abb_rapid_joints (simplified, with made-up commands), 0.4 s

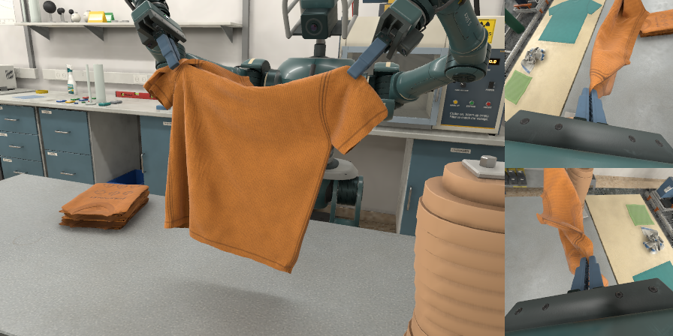R joints 108 36 -74 57 111 -82 -61, 624 -189 1275, 38 57 -72, 92 -14 38, 4. L joints 112 34 -84 59 117 -77 -61, 626 166 1272, 38 -57 -72, -92 -13 -38, 2. Torso joints 413. Base. Camera 1321 219 1302, -90 -31 -29, -33 94 2
T_ROB_R: MoveAbsJ [108.2,35.5,-74.0,57.3,110.7,-82.2,-61.3], v10, fine, tool0;
T_ROB_R: g_MoveTo 3.8;
T_ROB_L: MoveAbsJ [112.4,34.4,-83.8,58.5,117.0,-76.7,-60.6], v10, fine, tool0;
T_ROB_L: g_MoveTo 2.5;
Set_torso [412.5];
Set_base [0.0,0.0,0.0];

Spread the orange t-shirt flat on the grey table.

T_ROB_R: MoveAbsJ [106.2,27.2,-72.0,40.2,107.7,-78.2,-74.8], v200, fine, tool0;
T_ROB_R: g_MoveTo 0.0;
T_ROB_L: MoveAbsJ [109.0,25.9,-81.6,43.0,114.1,-72.9,-71.5], v200, fine, tool0;
T_ROB_L: g_MoveTo 3.7;
Set_base [0.2,0.0,0.0];
